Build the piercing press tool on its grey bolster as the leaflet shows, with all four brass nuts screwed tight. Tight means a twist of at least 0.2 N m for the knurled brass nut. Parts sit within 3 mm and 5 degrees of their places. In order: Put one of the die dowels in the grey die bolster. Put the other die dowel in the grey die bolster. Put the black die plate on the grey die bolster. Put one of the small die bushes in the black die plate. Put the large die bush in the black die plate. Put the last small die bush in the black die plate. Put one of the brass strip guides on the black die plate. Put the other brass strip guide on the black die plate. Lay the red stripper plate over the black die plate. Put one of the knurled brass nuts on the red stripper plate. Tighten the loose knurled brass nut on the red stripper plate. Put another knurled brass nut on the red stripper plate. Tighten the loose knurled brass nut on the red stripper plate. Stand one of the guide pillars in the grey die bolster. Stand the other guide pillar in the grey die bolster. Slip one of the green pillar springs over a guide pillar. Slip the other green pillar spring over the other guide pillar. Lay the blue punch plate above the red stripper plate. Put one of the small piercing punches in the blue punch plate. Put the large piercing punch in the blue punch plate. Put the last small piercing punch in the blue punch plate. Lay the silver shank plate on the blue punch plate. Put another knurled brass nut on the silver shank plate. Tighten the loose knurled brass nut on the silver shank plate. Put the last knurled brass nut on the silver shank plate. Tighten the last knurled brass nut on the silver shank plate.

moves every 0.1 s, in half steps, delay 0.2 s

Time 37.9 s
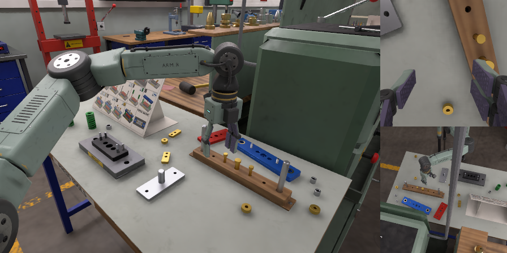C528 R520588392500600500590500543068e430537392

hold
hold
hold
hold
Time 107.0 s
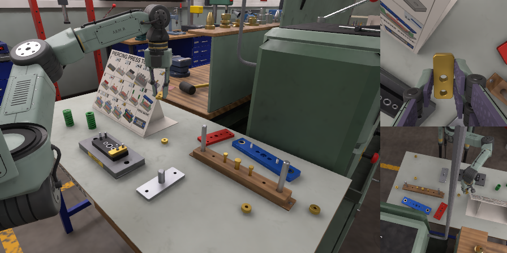C528 R470569455500600500600499504024e396533408

R451508477498432500500
R453508479498434500500e456510483
R453510479498432500500e454518483
R451510479498432500500e454524485
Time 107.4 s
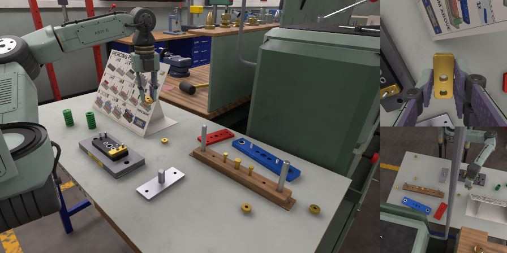C528 R459571450500600501585499553024e385532403

R451508479500434500500e458514481
R451510479500432502500e457504473
R453508479498430500500e459506473
R453508479498432500500e461512475
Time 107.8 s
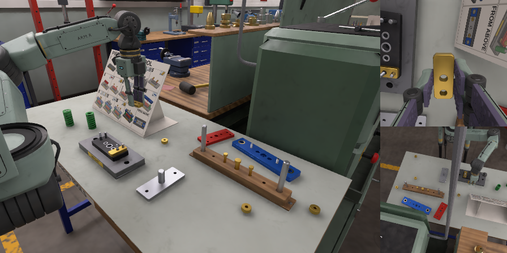C528 R448573445500600501547499588024e374535398

R451510479498432500500e459504467
R453508479500434500500e463490461
R453508479500434500500e463502465
R453510479498432500500e463516471
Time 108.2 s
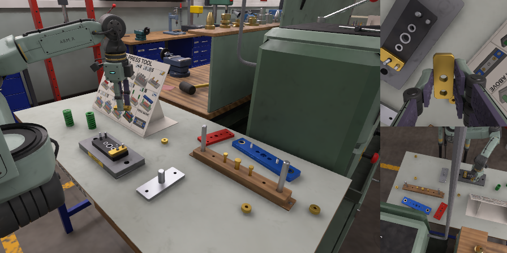C528 R438575440500600501498499600024e366535390

R453512479498432500500
R453512479500432500500
R455522479500438500500
R458538481498448500500e469500457
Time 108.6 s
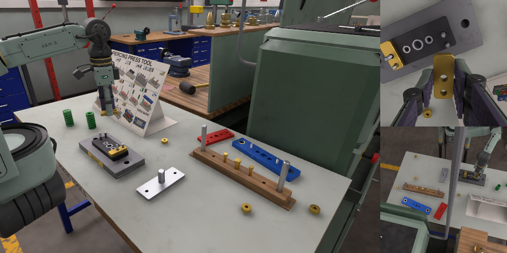C528 R428578436500600501449500586024e357537382

R470550487498466500500e475508471
R484556492e484516486
R494546498
hold
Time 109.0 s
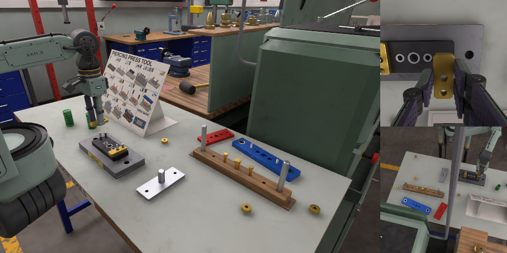C528 R421588433500600500428500569024e352539376

R500502500
hold
hold
R500508500
R500518498
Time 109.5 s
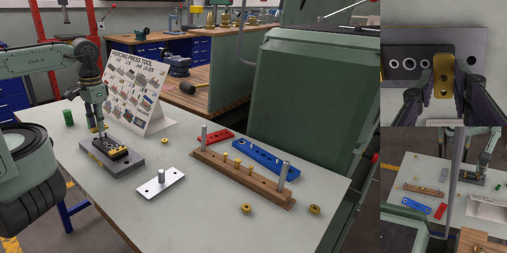C528 R421591433500600500428500569024e352540376

R500518500
R500514500
R500512500
R500512500
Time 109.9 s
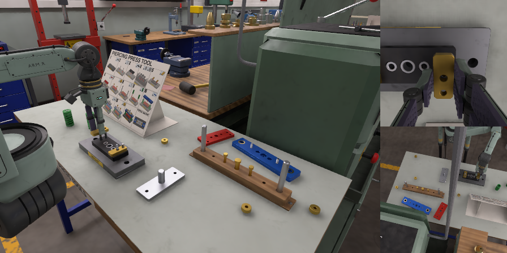C528 R421594433500600500428500569024e351542376

R500508500
hold
hold
R500510500
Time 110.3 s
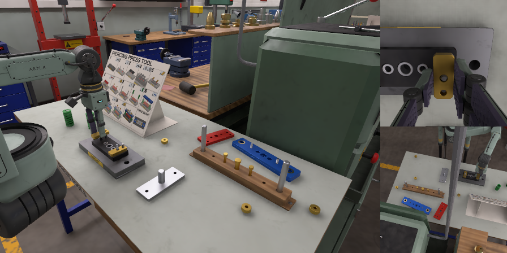C528 R421596433500600500428500569024e351543377

R500522500
R500524500
R500518500
hold
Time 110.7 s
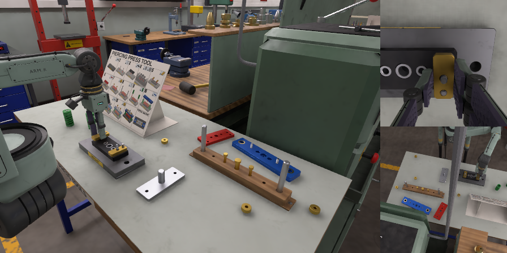C528 R421599433500600500428500569024e350545377

hold
R500502500500500500510
R500502500500500500509
hold
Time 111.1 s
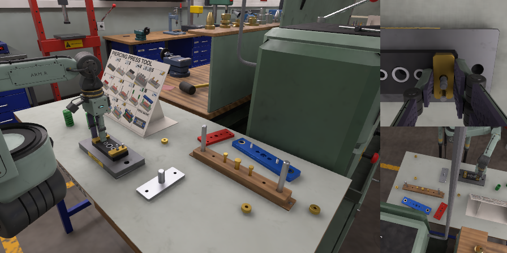C528 R421601433500600500428500569024e350545377

hold
hold
hold
R502470500500500500540e504480496
R510444502500500500540e512466500
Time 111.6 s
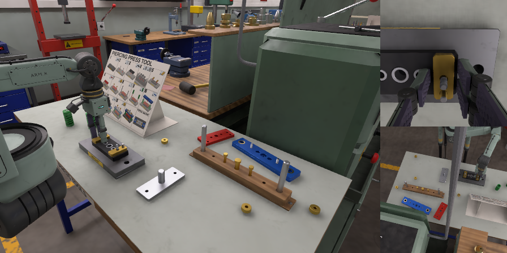C528 R421601433500600500428500569033e350545377

R540444509500502500540e531466525
R576460516500504500536e549474553
R599480522500506500500e564478567
R605494522500508500500e572484570
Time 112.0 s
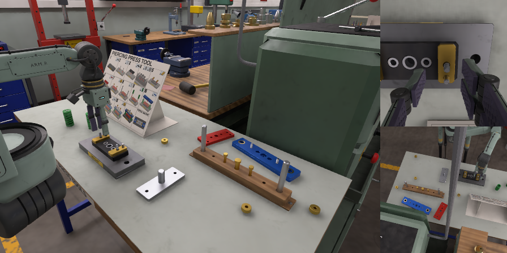C528 R427591434500600500429500570052e356539382

R607500521500508500500e574508578
R605502524502508500500e576526578
R609504523502508498500e584518570
R605502522500508500500e585504556
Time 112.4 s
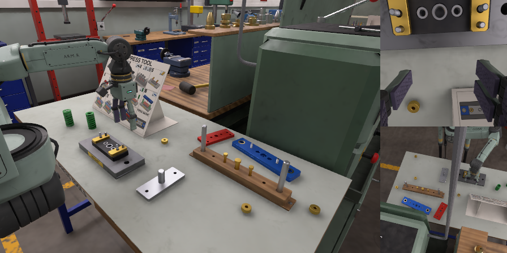C528 R450589439500600500433500574076e373539399

R605500524502508500500e591498548
R607502523502508498500e593500542
R605502524502508498500e593502536
R605502524502508498500e599504532
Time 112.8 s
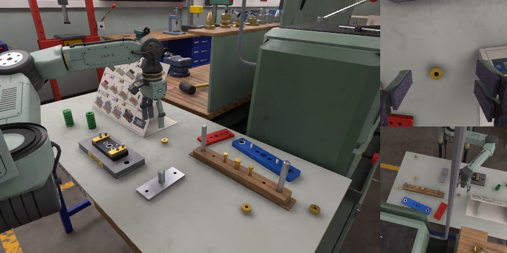C528 R473590444499600500438500578076e394540411

R607502523502508498500e605506526
R607502523502506500500e604508518
R605502524502506500500e608510511
R605502524502508498500e610512505
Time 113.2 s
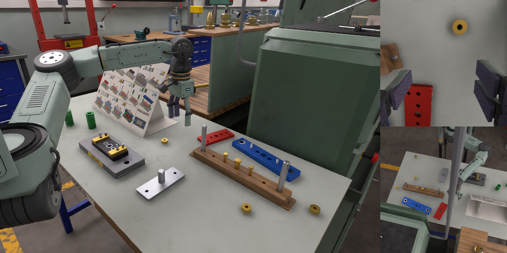C528 R497590449500600500442500582076e417541416

R601508526502508498500e608516497
R595514524502506498500e604518492
R564532516502504500500e570522492
R532542509
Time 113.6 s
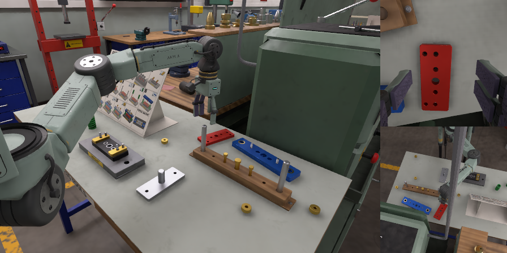C528 R519591454500600499447501585076e441544416

R508530506
R502510502502500498500
hold
hold
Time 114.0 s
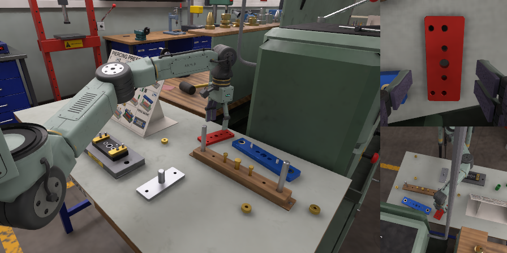C528 R526597455500600500448500585076e446548416

R500518502
R500538502
R500548502
R498546500
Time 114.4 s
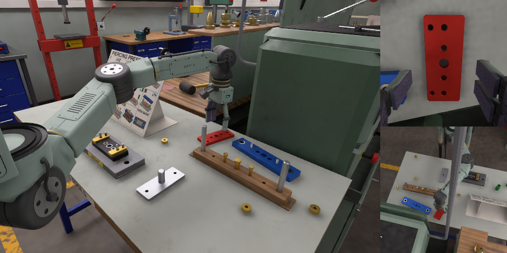C528 R526600455500600500448500585076e445550417

R498540500e492514504
R500534500e498512504
R500518500e498506502
hold
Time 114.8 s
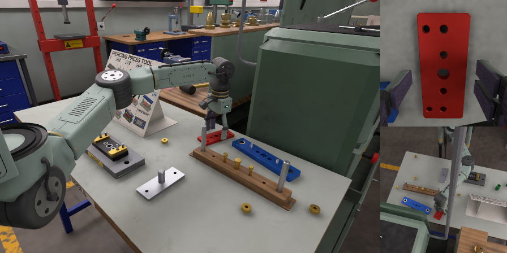C528 R526610456500600500448500585076e444554418

hold
hold
R500500500500502500460
R500500500500502500460
R500500500500500500460
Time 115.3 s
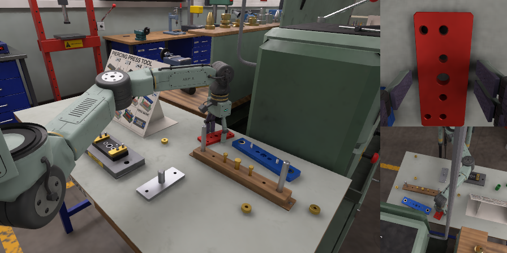C528 R526611456500600500448500585076e444554418

hold
R500500500500500500460
R500500500500500500460
R500500500500500500460
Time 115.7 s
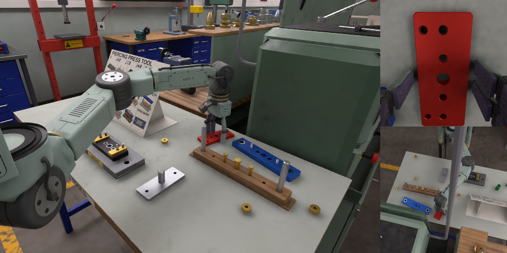C528 R526611456500600500448500586065e444554418

R500500500500500500490
R500496500500500500490
R498474500500500500490
R492448496500496500500
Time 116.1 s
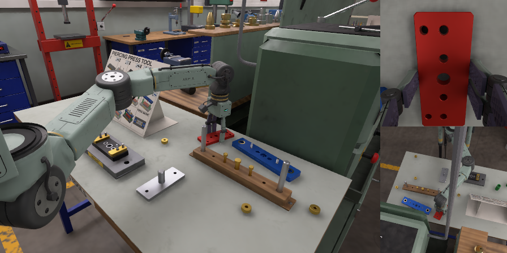C528 R526611456500600500449500586058e444554418

R466438489500480500500
R437446479500462500500e430458502
R419460476500448500500e410460500
R411470472498440500500e404466496
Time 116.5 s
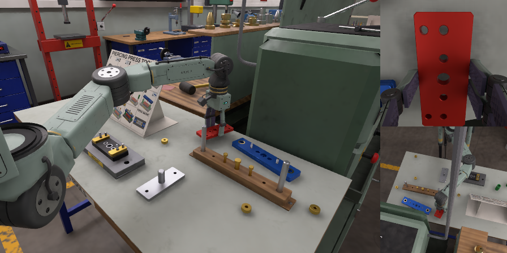C528 R521601454500600501440499580058e436547418

R407478470498438500500e402468490
R409478470498438500500e406466482
R407478470498436500500e408482482
R407478470498438500500e408498482
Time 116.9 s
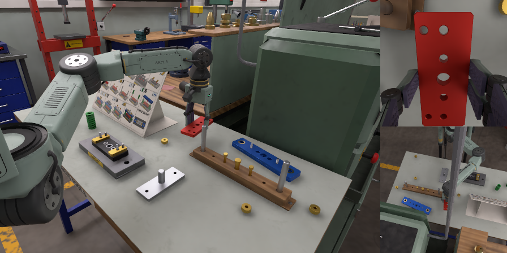C528 R502595448500600501411500546058e414540416

R407478472498438500500
R409478472498438500500e415496472
R407478470498436500500e415504470
R407478470498436500500
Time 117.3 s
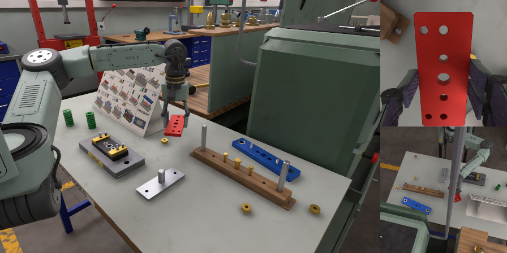C528 R482590442501600501400501501058e394538410

R405478470498436500500
R409480470498438502500
R413484472498440502500e429496448
R417494474498444500500e433516454
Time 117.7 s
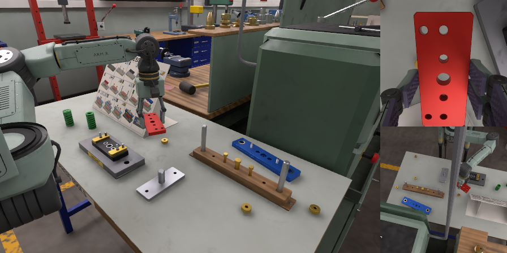C528 R462586435501600501411501454058e376536400

R442516483498466500500
R470532491498488500500
R490526496
R498508498500498500500
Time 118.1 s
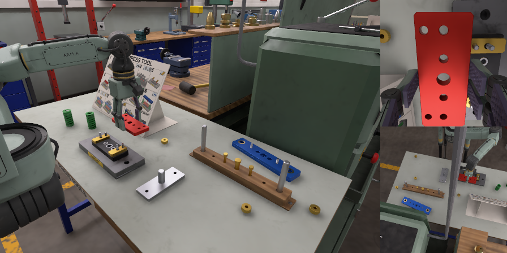C528 R447587430500600501430501429058e365540393

hold
hold
R474502491
R445504477
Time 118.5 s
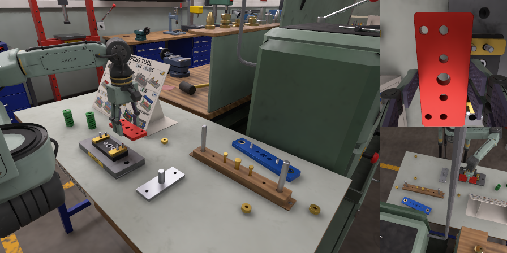C528 R446589430500600500431500428058e365540393

R431504470
R435506472e453512447
R460512483
R480518492
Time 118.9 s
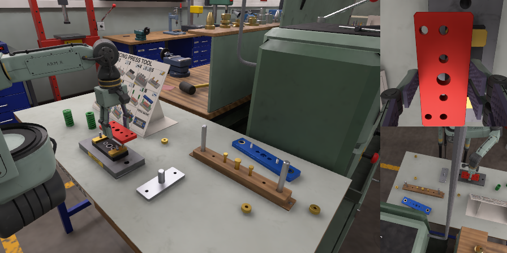C528 R435590425501600501431501428058e354544382

R494518498
R500514498
R500514500
R500512500
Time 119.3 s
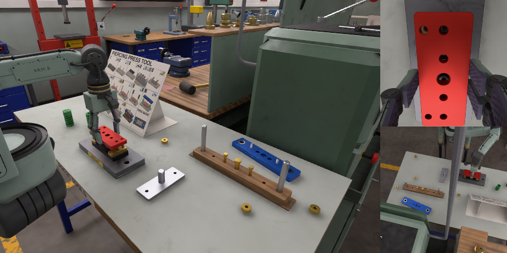C528 R431594423500600500431500428058e352546380

R500506500
hold
hold
R500508500
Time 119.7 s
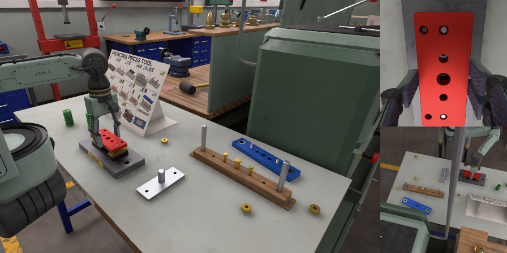C528 R431596423500600500431501428058e352547381

R500516500
R500512500
hold
hold
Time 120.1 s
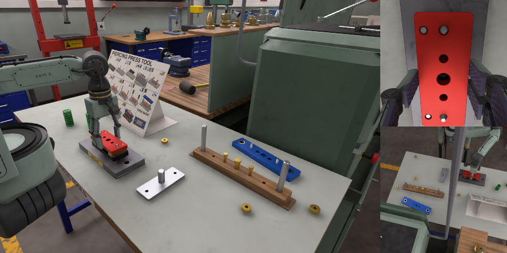C528 R431598423500600500431500428058e352548381

R500504500500500500511
hold
hold
hold
hold
